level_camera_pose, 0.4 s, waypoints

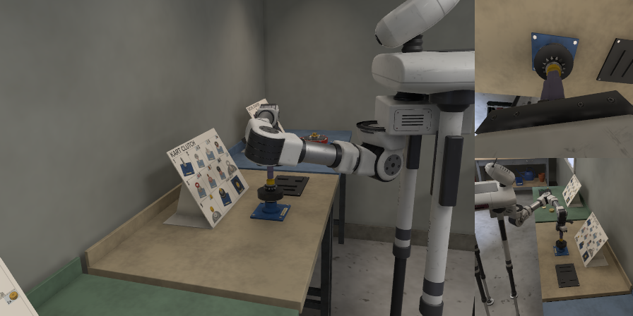R 99 439 1353, 0 100 1, -2 -1 100, 0. Base. Camera 584, -1 26 96, 100 4 0
R525610588500600501498499600000 B500500500

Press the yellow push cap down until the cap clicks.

R525612588
